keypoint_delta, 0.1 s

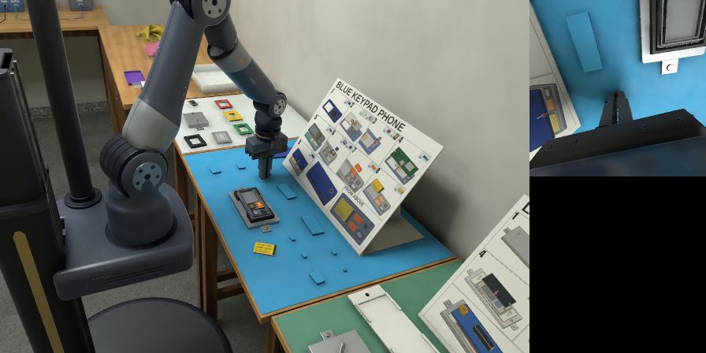R 41 647 1002, 0 100 0, -85 0 -52, 5. Base. Camera 1460, 4 55 84, 100 -7 0

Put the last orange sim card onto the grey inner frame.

R499503499503501503496501497 B500500500
